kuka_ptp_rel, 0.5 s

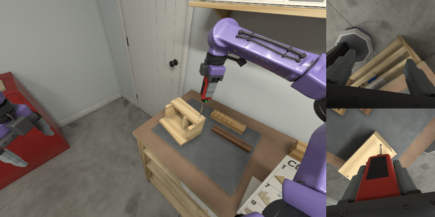R joints 135 53 61 87 -22 -124 -3, 518 -323 338, 0 -1 -100, -97 24 0, 46. L joints 114 67 93 113 -16 -141 -7, 422 280 321, 0 0 -100, 93 -37 0, 88. Torso joints 784. Base. Head -15 43. Camera 131 -23 656, 70 -19 -68, -27 -96 0

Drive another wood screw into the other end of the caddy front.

R: PTP_REL {A1 -1.12, A2 1.20, A3 0.03, A4 1.43, A5 -2.07, A6 2.29, A7 -1.01}
R: GRIP(36.4)
